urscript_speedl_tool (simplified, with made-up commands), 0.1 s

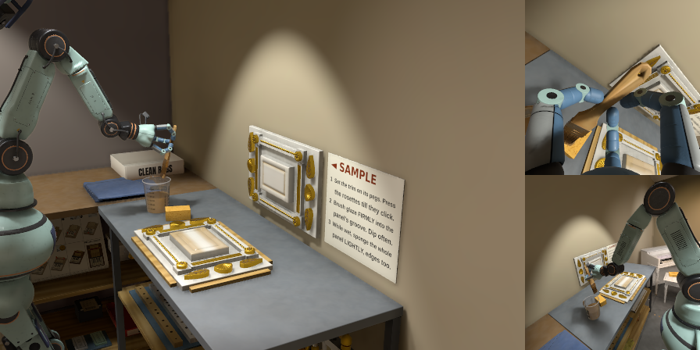R -339 464 2071, 84 34 43, 51 -19 -84, 21, tips 0 -22 132, 13 13 131, -14 8 131. Base. Camera 755, 0 27 96, 100 -1 0

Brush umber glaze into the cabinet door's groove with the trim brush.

speedl(in_tool([-0.054, 0.225, 0.019, -0.61, -0.02, 0.23]), a=5)
rq_move(243)
set_thumb([0.000, 0.000, 0.000])
set_index([0.000, 0.000, 0.000])
set_middle([0.000, 0.000, 0.000])
set_base([0.000, 0.000, 0.00])
